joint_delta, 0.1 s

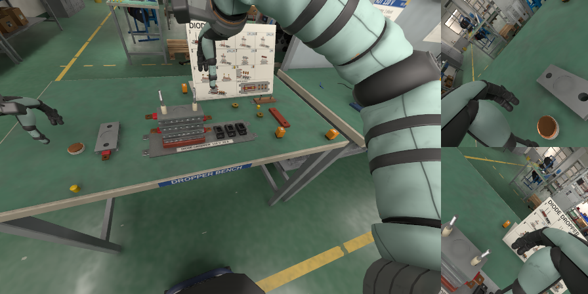R joints 115 59 -57 101 115 -118 103, 580 -114 240, 1 1 -100, 100 2 1, 72, tips 13 -3 104, 20 82 105, 5 82 105. L joints 120 84 -99 104 97 -63 69, 623 286 95, -1 -1 -100, -100 1 1, 57, tips 13 -4 104, 20 -74 105, 5 -74 105. Torso joints 119. Base. Camera 237 -27 395, 60 -26 -76, -29 -95 9

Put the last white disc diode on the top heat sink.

R488592532546557500447500t500500500i500500500 L472478496494449527529501t500500500i500500500m500500500 B500500500
